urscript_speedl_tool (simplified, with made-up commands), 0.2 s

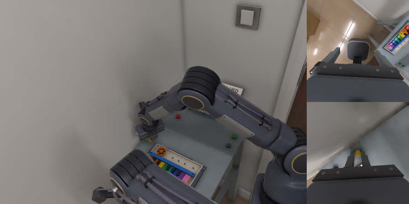R -121 882 726, -12 96 27, 91 0 42, 21. L -86 637 261, 0 100 0, 14 0 99, 110. Base. Camera 901, -8 68 73, 99 12 0

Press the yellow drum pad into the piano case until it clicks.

right: speedl(in_tool([0.000, 0.000, 0.000, 0.00, 0.00, 0.00]), a=5)
right: rq_move(233)
left: speedl(in_tool([0.000, 0.000, 0.000, 0.00, 0.00, 0.00]), a=5)
left: rq_move(0)
set_base([0.000, 0.000, 0.00])
